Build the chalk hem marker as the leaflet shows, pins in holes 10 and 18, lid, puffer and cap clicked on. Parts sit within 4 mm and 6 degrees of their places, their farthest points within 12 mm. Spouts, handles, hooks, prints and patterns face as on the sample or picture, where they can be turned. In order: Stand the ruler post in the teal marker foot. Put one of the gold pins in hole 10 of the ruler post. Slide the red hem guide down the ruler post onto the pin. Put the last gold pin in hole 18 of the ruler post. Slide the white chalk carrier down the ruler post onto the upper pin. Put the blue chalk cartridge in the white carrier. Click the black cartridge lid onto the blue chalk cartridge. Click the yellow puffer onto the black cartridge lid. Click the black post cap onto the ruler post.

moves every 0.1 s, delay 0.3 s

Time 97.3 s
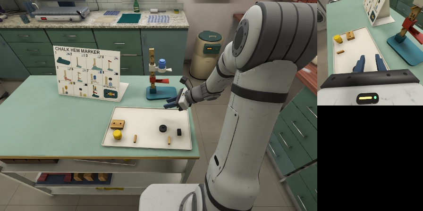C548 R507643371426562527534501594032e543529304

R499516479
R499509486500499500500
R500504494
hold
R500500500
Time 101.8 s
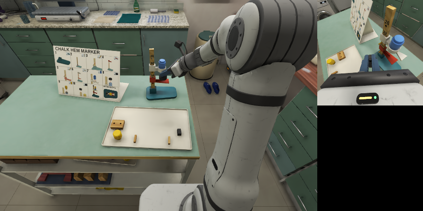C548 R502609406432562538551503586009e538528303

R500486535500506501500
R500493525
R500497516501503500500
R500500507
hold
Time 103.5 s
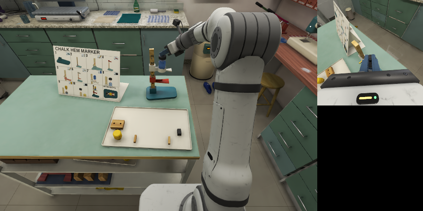C548 R502601430436562546561505579009e537535315

R500509499
R500509499
R500511499
R498515500
R497518500
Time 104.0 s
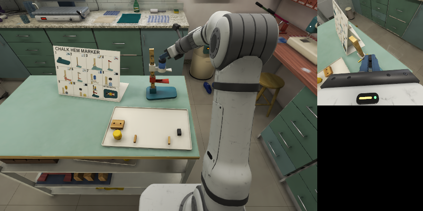C548 R502605430436562546561505579009e537536316

R497521501
R496523501
R495523501
R494523501
hold
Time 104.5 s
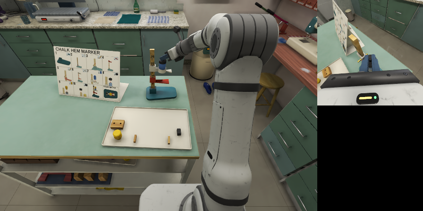C548 R502607431435559548562504578009e537536318

hold
R493514502
R493506502
R494500503
R496495501
R498494501
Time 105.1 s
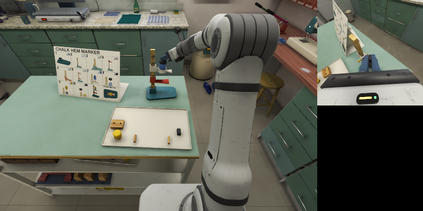C548 R502606430436560548562504578009e537536317

hold
hold
hold
hold
hold
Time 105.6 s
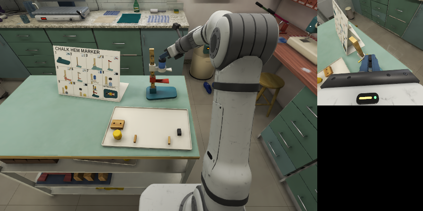C548 R502604430436562546561505579009e537536316

hold
R500502499
R500504499500500500515
hold
hold
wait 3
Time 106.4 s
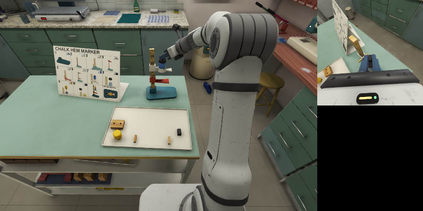C548 R502606430436562546561505579020e537536316

R504494497
R507489493
R506486482500498500500
R501490471500496500500
R490502463501495500500
R480516460501493500500
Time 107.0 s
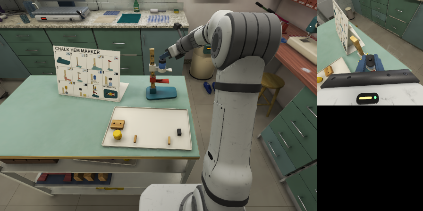C548 R504603428436562546561505579024e538534313

R472525459500492500500
R470527459500492500534
R470528457501492500500
R470528457501492500500
R470529458500492500500
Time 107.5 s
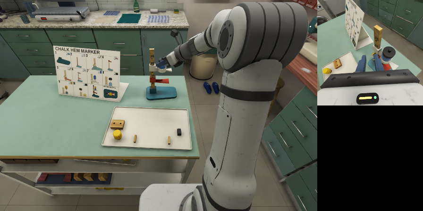C548 R495608409431562539552504585024e535528303

R470528459500492500500
R470528458500492500500
R470528457500492500500
R470528458500492500500
R470529458501492500500
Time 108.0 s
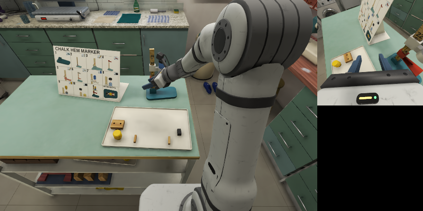C548 R479623387427561530540503592058e531526299

R470529458501492500500
R470528458500492500500
R471528458500492500500
R472528459500492500500
R475524464501493501500
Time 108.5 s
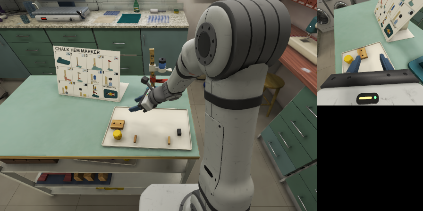C548 R463638365423561521527501596058e523528300

R478520469501494501500
R485514478500495500500
R491509486
R496504494500499500500
R499501498
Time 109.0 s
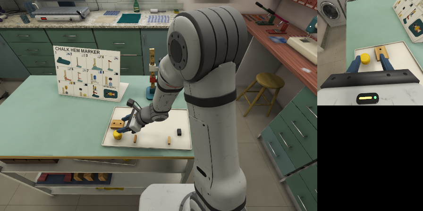C548 R450651346421560512515500599058e514531304

hold
hold
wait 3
R498505501
R496510501
R494515501
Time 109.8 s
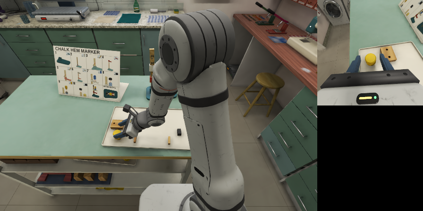C548 R448652344421560511514500599058e513532304

R493516501
R493516501
R494514500
R495511500
R497508500
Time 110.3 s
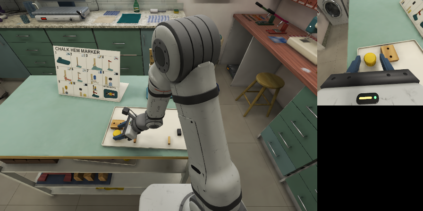C548 R446659345421560511514500599058e508537310

R498505500
hold
hold
R500499500500500500460
R500499500500500500460
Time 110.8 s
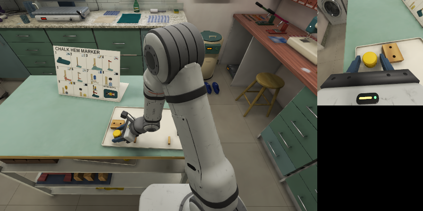C548 R444663345421560511514500599058e505540313

R500500500500500500460
R500500500500500500460
R500500500500500500460
hold
hold
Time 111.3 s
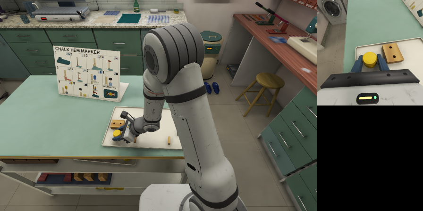C548 R444663345421560511514500599039e505539313

hold
R500493500
R501484501
R503470503
R506459508500501500500
R512456518500503500500
R518459528499505500500
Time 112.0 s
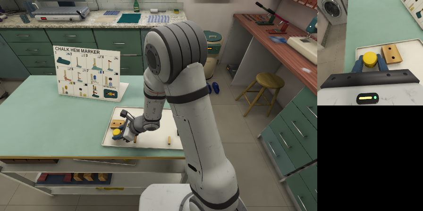C548 R444659345421560511514500599039e508535308

R523465536499507500500
R525469540500507501500
R526473541500508501500
R527475542500508500500
R528475542500508500500
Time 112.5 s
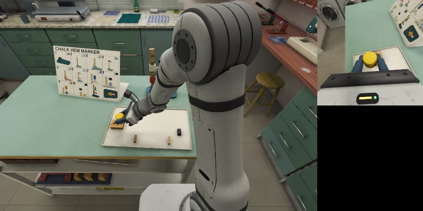C548 R453638358422560516521501598038e521527298

R528475542500508500500
R528475543500508501500
R527475543500508501500
R527475542500508500500
R527475542500507500500
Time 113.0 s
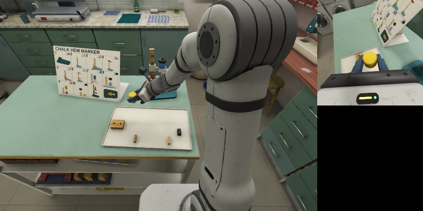C548 R467625380424560526534502594039e528526298

R528475542500507500500
R528475543500508501500
R528474542500508501500
R528475542500508501500
R528475542500508500500
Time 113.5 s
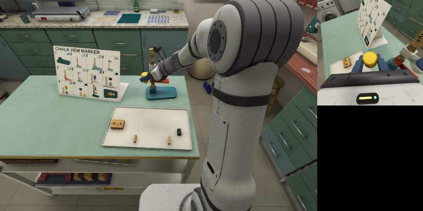C548 R482612401428560535546503589039e532528302

R527476541500508500500
R523478536500507500500
R520482529500506501500
R513488520500504501500
R508492512
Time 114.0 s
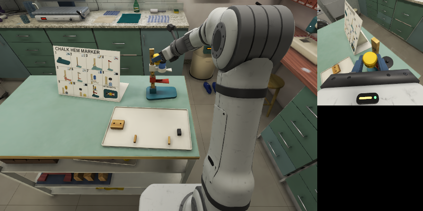C548 R496599423433560544558504581039e536532310

R504496506500501500500
hold
hold
hold
hold
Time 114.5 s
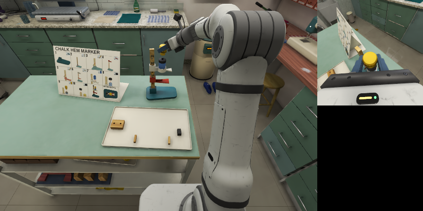C548 R502594431435559547562505579038e537534313

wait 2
R500504499
R500508499501500500500
R499510499
R499509500
R499508500
R500507500
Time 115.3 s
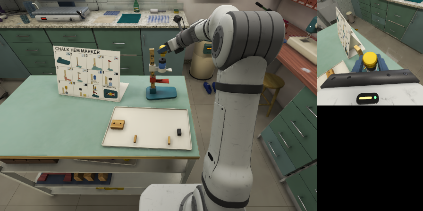C548 R501597431435559548562504578038e537534314

R500508499
R500509499
R500510500
R500511500
R499514499
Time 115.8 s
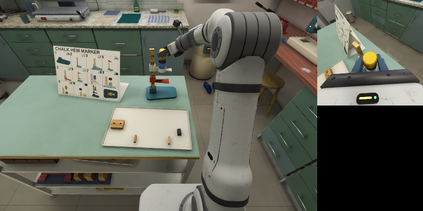C548 R501601431435559548562504579038e537535315

R498518500
R497521501
R496523501
R495523502
R494523502
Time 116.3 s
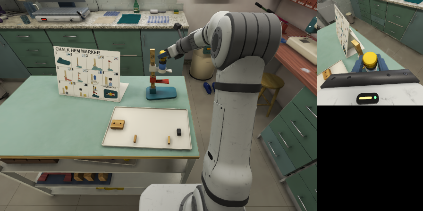C548 R502603431434557550562503578038e537535316

hold
hold
R494514503
R494506503
R495499503
R497494501
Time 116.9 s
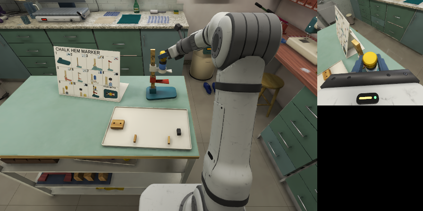C548 R502602431434556550562504578038e537535316

R498494501
R499495500
hold
hold
hold
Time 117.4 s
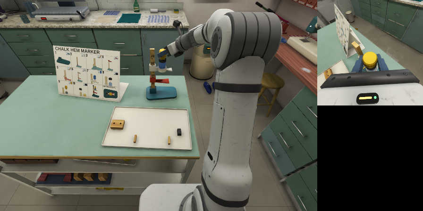C548 R501600431435559548562504579038e537535315

hold
hold
R500502500
R500504500500500500515
R500504500
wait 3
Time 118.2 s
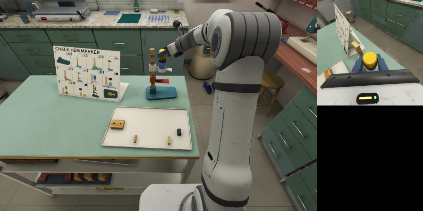C548 R501601431435559548562504579046e537535315

hold
R504495497
R508488494
R513479489
R517476484
R519485475500497500500
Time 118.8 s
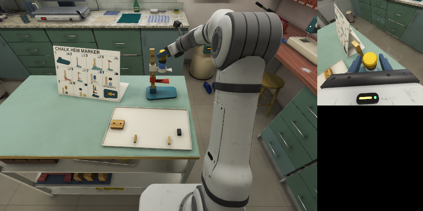C548 R503600430435559548562504578054e538534313

R519499467500494500500
R516515462500491499500
R513527460500490499496
R510535459500489499500
R509538459500489499500
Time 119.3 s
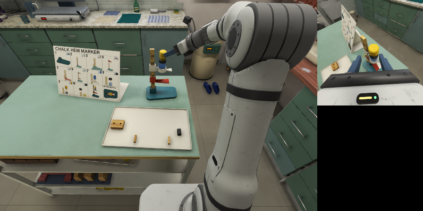C548 R512596416432559543556504583054e541529304

R508539459500489499500
R508539459500489499500
R509538459500488499500
R509539459500488499500
R509539459500489499500
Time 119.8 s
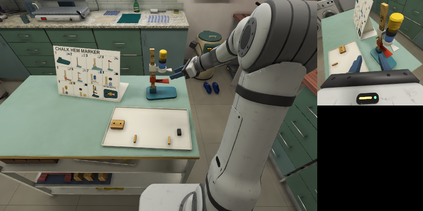C548 R517615395426560531539502592050e544528301

R509539459500489499500
R509538458500489499500
R509538459500489499500
R509538459500489498500
R509538461500489498500
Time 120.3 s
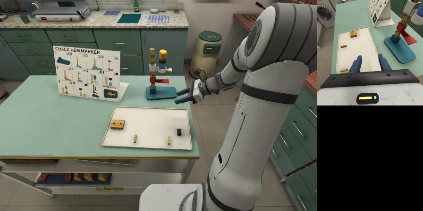C548 R521635373422560516520500598050e549530305

R508534465500490499500
R507527471500492499500
R505519479499495499500
R502512487499497499500
R501505494500498500500
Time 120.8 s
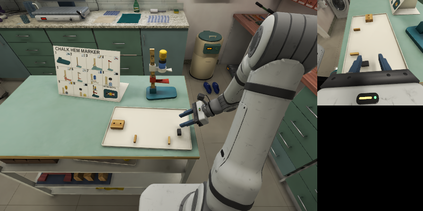C548 R526654354421562503503499600050e556535312

hold
hold
hold
hold
hold
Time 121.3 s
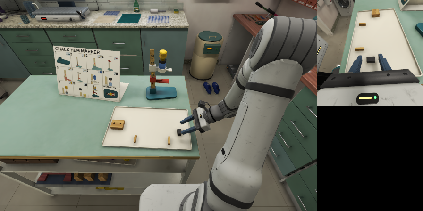C548 R527657351422562500500500600050e557537313

R500500500
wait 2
R497506500
R495513501
R493518501
R492518500
R493515499
R495512500
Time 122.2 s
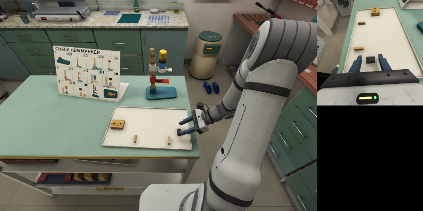C548 R525661351422562500500500600050e558539317

R497507500
hold
hold
R500499500500500499460
R500499500500500499460
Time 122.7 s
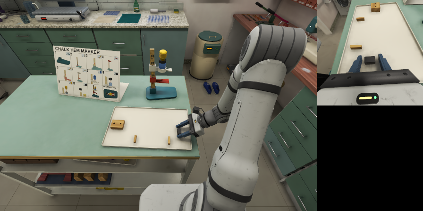C548 R522667351422562500500500600050e558543321

R500500500500500500460
hold
R501500500500500500460
hold
hold
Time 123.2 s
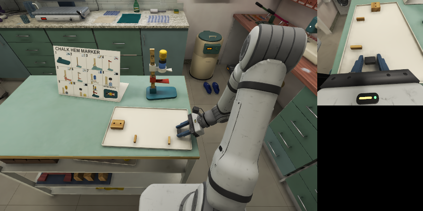C548 R522667351422562500500500600032e558542321

hold
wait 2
R499492500
R499482501
R499467503501502499500
R497456507502505498500
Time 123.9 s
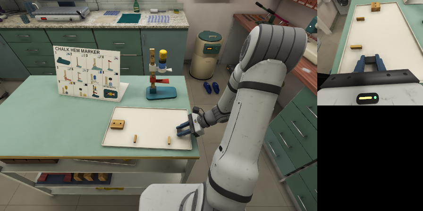C548 R522666351422563500500500600030e557542320

R494455515505510496500
R491461523508514495500
R489469528510516495500
R489474530510517495500
R489476531509517495500
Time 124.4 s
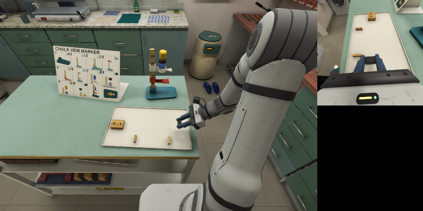C548 R521648356425566511510494599030e549528301

R489476532508518496500
R488475533508519497500
R488474533508519498500
R487473533507519499500
R487473534505519501500
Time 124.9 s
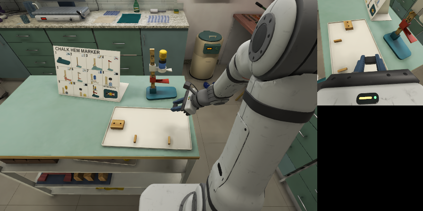C548 R514634372440567543538478590030e540522287

R487473534504519502500
R488472533503520503500
R488472532502520505500
R487472532502519506500
R486471535501518505500
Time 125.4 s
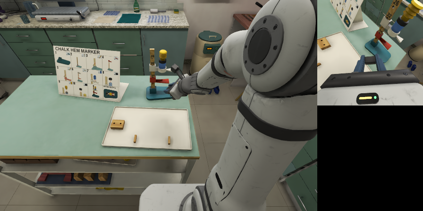C548 R508620390458562566566470569030e535521281

R484468537501517503500
R483465539501516501500
R483465539501514500500
R485468536499515503500
R488473531498515508500
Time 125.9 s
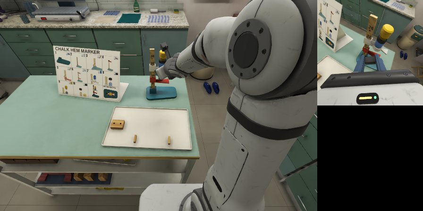C548 R500605408478558578587476543030e530522285

R489477526497515511500
R490479523497515512500
R490482520496513512500
R492485517497510510500
R495489512498506507500
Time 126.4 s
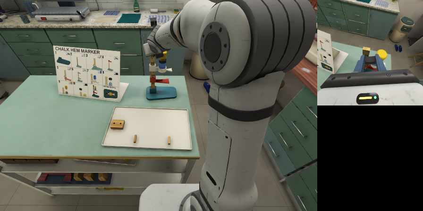C548 R493591424492560579598488519030e524525294

R496494507499504505500
R498497503
hold
hold
hold
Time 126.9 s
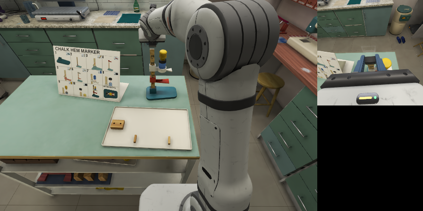C548 R489585431494563578600503505030e522528299

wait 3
R500504500
R500508500
R500510500
R500509500
R500508500
R500507500
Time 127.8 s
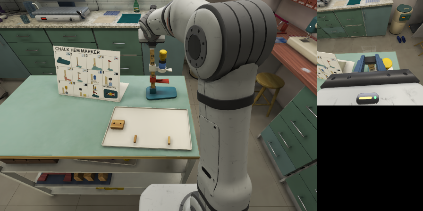C548 R489587431494563578600503505030e522528300

R500508500
R500509500
R500510500
R500510499
R500512499
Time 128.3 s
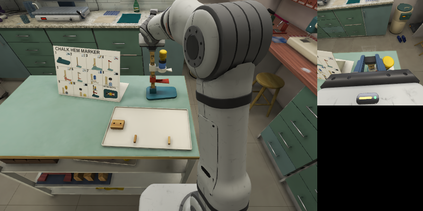C548 R489591431494563578600503505030e522528301

R500516500
R500519502
R500522502
R500523503
hold
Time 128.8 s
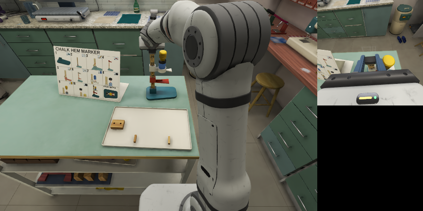C548 R489593431494561579600503505030e521528302

hold
R500515503496501498500
R499507503
R499500503497500498500
R500494501498500498500
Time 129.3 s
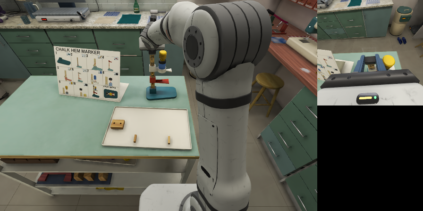C548 R489593431494560580600503505030e521528302

R500493499499500498500
hold
hold
hold
hold
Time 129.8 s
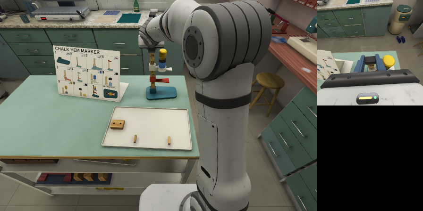C548 R489591431495562578600501505030e522528300

hold
hold
R501503499
R501507498499500499527
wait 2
R500501499
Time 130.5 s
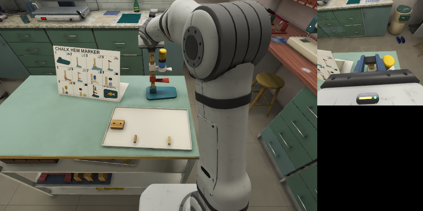C548 R489592430495562578600501505030e521528301

hold
hold
hold
hold
R500495496
